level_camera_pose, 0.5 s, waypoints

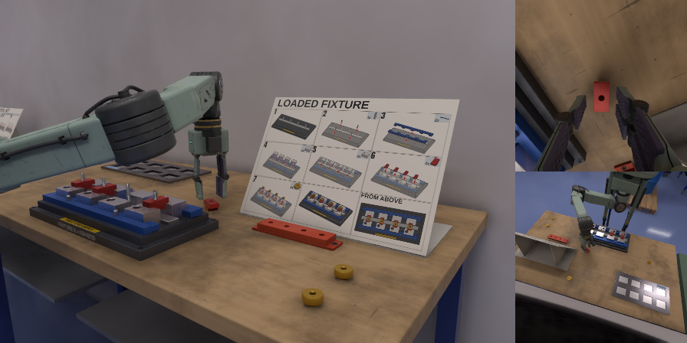R -118 255 945, 0 100 0, 90 0 43, 42. Base. Camera 1164, 0 22 98, 100 2 0
R470564486500600500590500543042 B500500500

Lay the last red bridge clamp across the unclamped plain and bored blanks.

R471568486500600500590500543028
